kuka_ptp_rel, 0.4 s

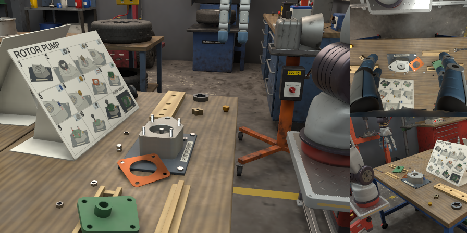R joints -19 -18 125 0 73 -71, 567 89 319, 0 0 -100, 0 100 0, 126, tips 18 -74 147, 18 74 147, -18 74 147, -18 -74 147. Torso joints 344. Base. Camera 554 849 405, 16 -92 -34, -98 -18 1

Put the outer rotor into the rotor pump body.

PTP_REL {A1 5.56, A2 -0.18, A3 0.30, A4 -0.02, A5 -0.12, A6 -6.06}
GRIP(119.3)
SET_thumb({thumb_x 0.0, thumb_y 7.0, thumb_z 0.0})
SET_index({index_x 0.0, index_y -7.0, index_z 0.0})
SET_middle({middle_x 0.0, middle_y -7.0, middle_z 0.0})
SET_ring({ring_x 0.0, ring_y 7.0, ring_z 0.0})
